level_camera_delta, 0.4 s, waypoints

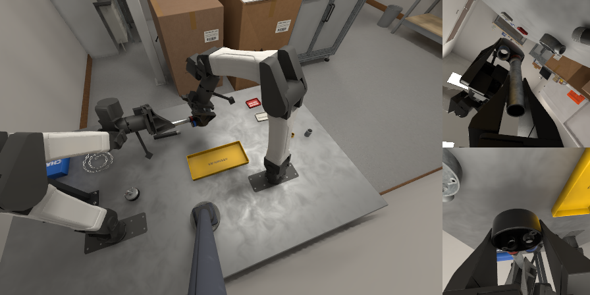R -81 533 459, -45 85 -27, 50 -1 -87, 64. L -197 515 408, 85 19 49, -52 43 73, 19. Camera 630, 0 86 51, 100 0 0

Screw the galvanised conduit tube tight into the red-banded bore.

R500500500501500500490 L498499502584518549490
